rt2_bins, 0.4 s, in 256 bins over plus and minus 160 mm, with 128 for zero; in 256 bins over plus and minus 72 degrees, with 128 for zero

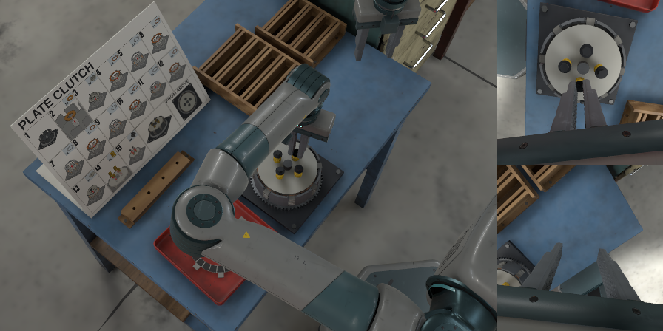R 514 -275 979, 0 0 -100, -70 -72 0, 60. L 521 -5 888, 1 0 -100, 95 32 1, 11. Camera 191 574 2140, 28 -34 -90, -77 -63 0

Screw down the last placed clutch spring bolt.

0 128 128 128 128 128 128 135 128 128 139 128 128 128 203
